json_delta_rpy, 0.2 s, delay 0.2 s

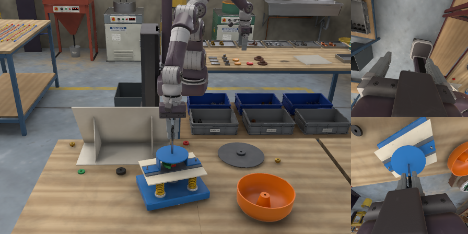R -53 -636 255, 2 -16 -99, 100 2 1, 16. L 399 300 333, 0 0 -100, 0 -100 0, 94. Base. Camera -105 -1801 914, 5 89 -45, 100 -4 2

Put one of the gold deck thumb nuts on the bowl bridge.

{"right": {"position": {"x": -0.6, "y": -0.4, "z": 7.5}, "grip": 0.25}}
